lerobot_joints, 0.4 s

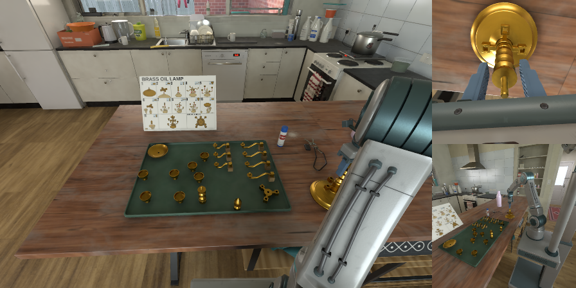R joints 32 23 -9 98 4 59 -56, 452 -313 1039, 0 0 -100, 25 -97 0, 41. Torso joints 522. Base. Camera 8 149 1543, 76 0 -65, -1 -100 0
{"j1.pos": 31.5, "j2.pos": 22.7, "j3.pos": -9.0, "j4.pos": 98.3, "j5.pos": 4.0, "j6.pos": 59.2, "j7.pos": -56.5, "grip.pos": 37, "t1.pos": 522.0, "forward.pos": 0.0, "left.pos": 0.0, "turn_left.pos": 0.0}

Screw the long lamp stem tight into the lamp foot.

{"j1.pos": 39.9, "j2.pos": 22.5, "j3.pos": 1.6, "j4.pos": 98.3, "j5.pos": -0.7, "j6.pos": 59.1, "j7.pos": -105.9, "grip.pos": 37, "t1.pos": 522.0, "forward.pos": 0.0, "left.pos": 0.0, "turn_left.pos": 0.0}
